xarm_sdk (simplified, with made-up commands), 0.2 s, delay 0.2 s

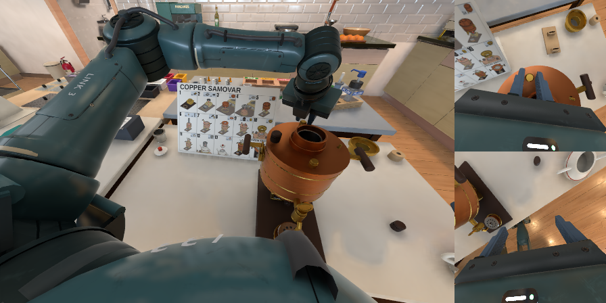R 330 -320 282, 0 1 -100, -13 -99 -1, 98. L 538 -37 266, 52 -17 -84, -33 -94 -1, 23. Base. Head 22 45. Camera 105 30 505, 66 26 -70, 37 -93 0
right.set_servo_cartesian([329.8, -320.0, 282.1, -179.7, 0.2, -7.3])
right.set_gripper_position(754)
left.set_servo_cartesian([537.9, -37.2, 265.6, -179.6, -32.9, -19.4])
left.set_gripper_position(176)
base.move(0.0, 0.0, 0.0)
head.move(21.8, 44.7)

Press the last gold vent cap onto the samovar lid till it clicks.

left.set_servo_cartesian([538.1, -37.3, 275.3, -179.8, -33.0, -19.2])
base.move(0.0, -0.2, 0.0)
